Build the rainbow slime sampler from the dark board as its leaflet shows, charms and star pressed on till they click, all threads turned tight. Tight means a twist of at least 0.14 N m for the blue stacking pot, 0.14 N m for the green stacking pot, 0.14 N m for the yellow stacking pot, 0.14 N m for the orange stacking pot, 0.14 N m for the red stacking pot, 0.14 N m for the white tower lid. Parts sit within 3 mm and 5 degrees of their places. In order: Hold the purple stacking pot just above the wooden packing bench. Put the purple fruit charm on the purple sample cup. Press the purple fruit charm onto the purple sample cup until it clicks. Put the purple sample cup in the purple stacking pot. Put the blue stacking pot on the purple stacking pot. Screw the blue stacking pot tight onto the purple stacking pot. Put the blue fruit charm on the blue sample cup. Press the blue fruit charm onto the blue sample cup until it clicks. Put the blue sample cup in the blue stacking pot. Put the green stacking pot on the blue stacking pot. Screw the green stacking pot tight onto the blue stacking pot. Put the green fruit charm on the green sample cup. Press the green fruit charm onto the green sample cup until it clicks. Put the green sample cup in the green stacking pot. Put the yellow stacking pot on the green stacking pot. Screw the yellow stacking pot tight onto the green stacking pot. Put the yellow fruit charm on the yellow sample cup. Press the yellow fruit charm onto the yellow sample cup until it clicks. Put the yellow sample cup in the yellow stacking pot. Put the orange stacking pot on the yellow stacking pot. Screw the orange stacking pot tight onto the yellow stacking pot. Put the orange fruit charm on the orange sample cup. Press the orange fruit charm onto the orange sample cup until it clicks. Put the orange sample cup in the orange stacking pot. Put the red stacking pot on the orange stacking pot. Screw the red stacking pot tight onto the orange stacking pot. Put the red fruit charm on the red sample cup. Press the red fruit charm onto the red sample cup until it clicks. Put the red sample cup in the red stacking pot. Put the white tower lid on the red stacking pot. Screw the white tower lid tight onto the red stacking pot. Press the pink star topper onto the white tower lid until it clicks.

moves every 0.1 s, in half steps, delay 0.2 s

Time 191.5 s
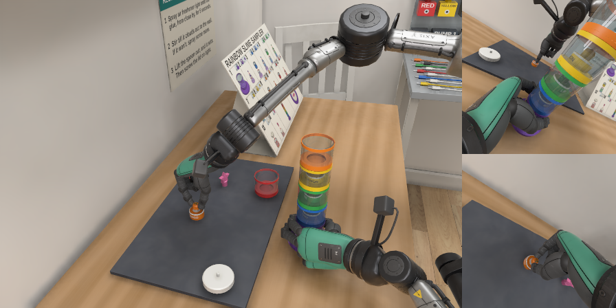C532 R476630404500600501413500549003t515533625i516558626m507544566r490541560l479540554e564552438 L534632387498538593600500502039t514484624i524432625m507427625r490456555l478458551e588615265

hold
Rt501504499i500496499
Rt500499500i500499500
Ri500501500
Rt500499500i500502500
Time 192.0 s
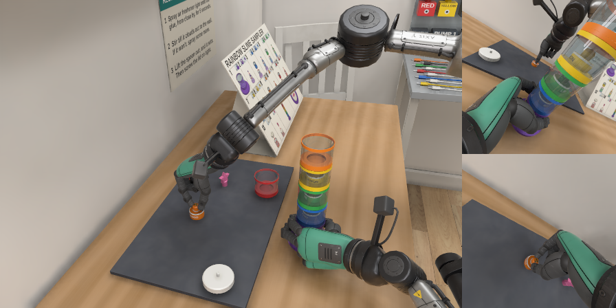C532 R476631404500600501413500549003t515533625i516558626m507544566r490541560l479540554e564553437 L534632387498538593600500502039t514484624i524432625m507427625r490456555l478458551e588615265

R502502501t500498500i500502500
Rt500497500i500503500
Rt500495499i499506499m500500502r500500502l500500502
Rt500498499i499505499m500498504l500499504
Rt500500499i499503500m500499504l500499504
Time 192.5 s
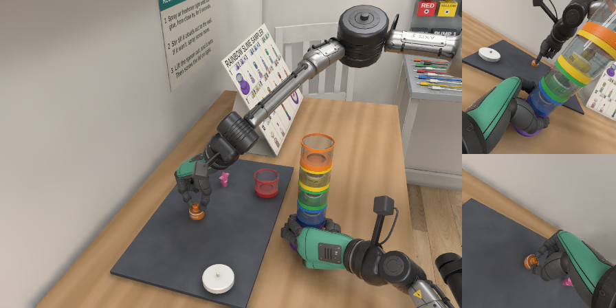C532 R476631404500600501413500549008t515530625i516561626m507544566r490541560l479540554e564553438 L534632387498538593600500502039t514484624i524432625m507427625r490456555l478458551e588615265

Rt500501500m500499504r500500502
R500488500i500499500l500500502
R500470500m500500502r500500502 Lt502465490m499516494
R494468504t500501500m500501502r500500502
R480482508
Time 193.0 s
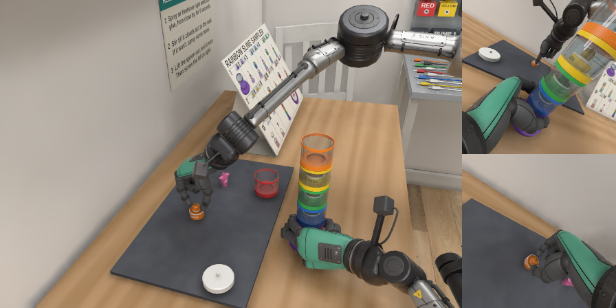C532 R476631404500600501413500549011t515528624i515566626m507542572r490541563l478539558e564552438 L534632387498538593600500502039t514484624i524432625m507427625r490456555l478458551e588615265

R478498509r500500502
R487506505
R496514503
R501520503
R502526501
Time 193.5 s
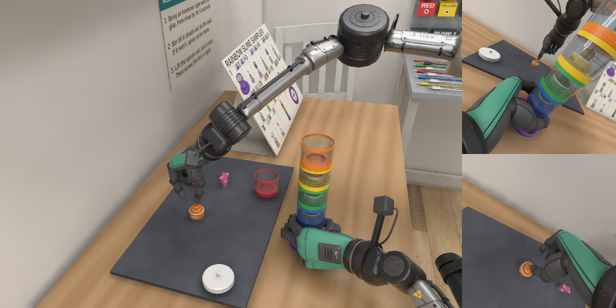C532 R472627405500600501413500549010t515529624i515565626m507543574r490541566l478539560e564552437 L534632387498538593600500502039t515484624i524432625m506427625r490456555l478458551e588615265

R502534501
R502540501
R501542503
R500544504t503500502
Rt503499502e496506494
